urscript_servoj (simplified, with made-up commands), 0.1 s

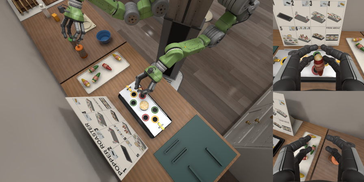R joints 54 -21 85 72 81 -128 101, 462 -482 1137, 71 -1 -71, -2 -100 0, 40, tips 18 -27 146, 18 28 146, -18 28 147, -18 -28 146. L joints -29 -50 83 77 11 -59 112, 535 -33 1034, 78 -35 -51, -41 -91 0, 5, tips 18 12 144, 18 -9 142, -18 -19 146, -18 20 146. Torso joints 735. Base. Camera 769 95 1674, -32 -20 -93, -46 89 -3
right: servoj([0.9421, -0.3589, 1.4764, 1.2482, 1.4068, -2.2269, 1.7616])
right: rq_move(175)
right: set_thumb([0.018, -0.027, 0.146])
right: set_index([0.018, 0.028, 0.146])
right: set_middle([-0.018, 0.028, 0.147])
right: set_ring([-0.018, -0.028, 0.146])
left: servoj([-0.5049, -0.8686, 1.4518, 1.3360, 0.1843, -1.0365, 1.9503])
left: rq_move(244)
left: set_thumb([0.018, 0.012, 0.144])
left: set_index([0.018, -0.009, 0.142])
left: set_middle([-0.018, -0.019, 0.146])
left: set_ring([-0.018, 0.020, 0.146])
set_torso([0.735])
set_base([0.000, 0.000, 0.0000])

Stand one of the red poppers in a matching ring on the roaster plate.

right: servoj([0.9421, -0.3597, 1.4763, 1.2493, 1.4061, -2.2267, 1.7615])
right: set_thumb([0.018, -0.028, 0.146])
right: set_index([0.018, 0.028, 0.147])
right: set_ring([-0.018, -0.028, 0.147])
left: servoj([-0.4934, -0.8681, 1.4286, 1.3386, 0.1761, -0.9935, 1.9330])
left: rq_move(245)
left: set_thumb([0.018, 0.012, 0.143])
left: set_index([0.018, -0.008, 0.142])
left: set_middle([-0.018, -0.008, 0.142])
left: set_ring([-0.018, 0.009, 0.142])
set_base([0.000, 0.000, -0.0001])
